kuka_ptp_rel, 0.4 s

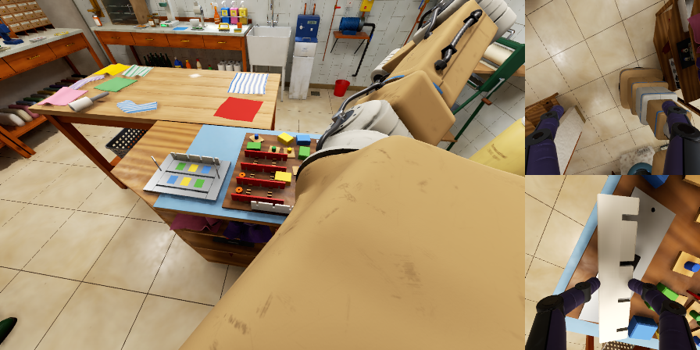R joints 36 117 -98 75 -32 45 17, 30 -711 89, 13 15 -98, 64 74 19, 36, tips 0 -24 146, 0 29 147. L joints -18 147 36 110 -69 49 -122, 330 335 340, 0 0 -100, 0 -100 0, 126, tips 0 75 146, 0 -74 147. Torso joints 580. Base. Head -60 50. Camera 53 -69 565, 32 -55 -77, -87 -50 0

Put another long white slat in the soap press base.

R: PTP_REL {A1 -7.92, A2 -0.01, A3 5.79, A4 3.74, A5 1.39, A6 -0.79, A7 -11.64}
R: GRIP(21.2)
